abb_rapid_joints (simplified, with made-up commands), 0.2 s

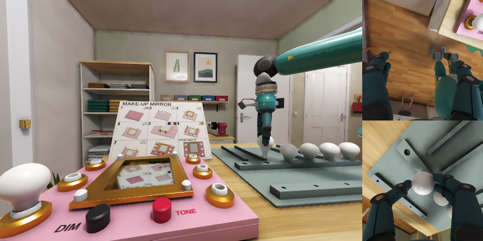R joints 82 97 -55 101 -79 90 -103, 466 -426 102, 0 0 -100, 64 -77 0, 40, tips 0 -29 145, 12 28 146, -12 29 146. L joints 27 120 21 127 -52 91 -40, 320 301 218, 0 0 -100, 0 -100 0, 126, tips 0 75 145, 12 -74 147, -12 -74 147. Torso joints 415. Base. Head -20 2. Camera 186 -31 176, 94 -34 -3, -34 -94 0
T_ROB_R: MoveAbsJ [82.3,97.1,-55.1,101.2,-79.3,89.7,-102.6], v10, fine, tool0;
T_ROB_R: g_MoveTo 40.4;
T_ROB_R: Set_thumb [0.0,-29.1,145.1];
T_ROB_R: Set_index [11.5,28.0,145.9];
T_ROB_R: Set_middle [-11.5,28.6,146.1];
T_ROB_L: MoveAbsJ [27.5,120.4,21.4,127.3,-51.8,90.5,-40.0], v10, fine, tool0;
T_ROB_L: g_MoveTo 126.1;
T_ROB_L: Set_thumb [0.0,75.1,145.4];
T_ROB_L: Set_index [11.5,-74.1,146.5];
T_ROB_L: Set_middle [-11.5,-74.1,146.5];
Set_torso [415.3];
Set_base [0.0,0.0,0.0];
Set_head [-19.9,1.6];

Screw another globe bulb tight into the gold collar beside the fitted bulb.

T_ROB_R: MoveAbsJ [86.3,93.7,-53.0,103.4,-79.1,94.7,-103.4], v300, fine, tool0;
T_ROB_R: g_MoveTo 25.9;
T_ROB_R: Set_thumb [0.0,-18.2,142.7];
T_ROB_R: Set_index [11.5,21.0,144.3];
T_ROB_R: Set_middle [-11.5,19.0,144.1];
T_ROB_L: MoveAbsJ [27.4,120.5,21.4,127.3,-51.8,90.5,-40.1], v10, fine, tool0;
Set_base [-0.1,-0.1,0.0];
